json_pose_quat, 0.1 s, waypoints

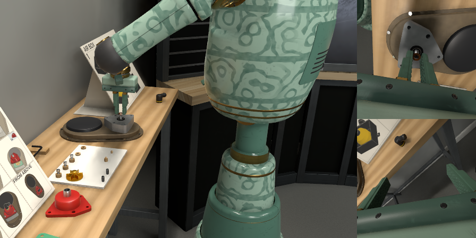R 324 -306 954, 73 29 -62, 4 -92 -39, 110. L 422 146 945, 0 0 -100, 90 43 0, 15. Base. Camera -426 1113 1422, 50 -79 -37, -84 -55 4
{"right": {"position": [0.324, -0.306, 0.954], "rotation": [0.191, -0.897, 0.062, -0.394], "gripper": 0.110}, "left": {"position": [0.422, 0.146, 0.945], "rotation": [0.000, -0.534, -0.845, 0.002], "gripper": 0.015}, "base": [0.000, 0.000, 0.000]}

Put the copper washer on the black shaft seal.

{"right": {"position": [0.324, -0.307, 0.954]}, "left": {"position": [0.422, 0.147, 0.932], "gripper": 0.013}}
